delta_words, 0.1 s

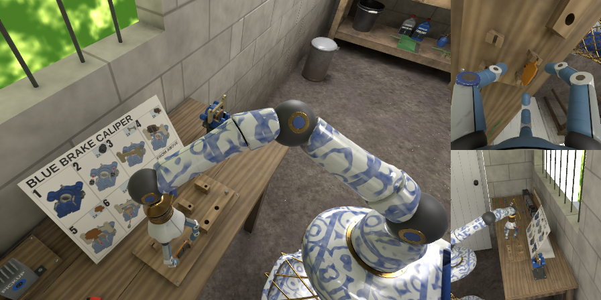R -91 714 268, 18 98 -11, 83 -21 -52, 71, tips 0 -44 147, 38 22 146, -38 22 146. Base. Camera 786, 4 76 65, 100 -5 0

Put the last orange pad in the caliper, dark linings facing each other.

R down 5 tipaway 0i500500500m500501500 B500500500
